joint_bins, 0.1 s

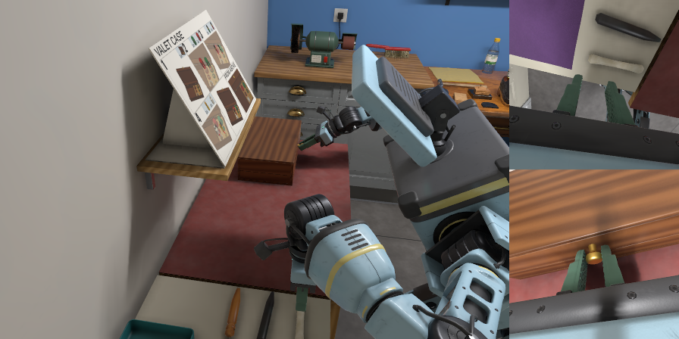R joints 114 110 -91 130 -124 33 -139, 456 -501 73, 79 0 -61, -3 -100 -4, 21. L joints 154 67 -103 122 108 -98 55, 416 321 152, -1 1 -100, 1 -100 -1, 34. Torso joints 308. Base. Camera 430 918 818, 13 -84 -52, -99 -16 2

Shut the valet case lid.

128 128 128 128 128 128 128 138 128 128 128 128 128 128 128 79 128 128 128 128
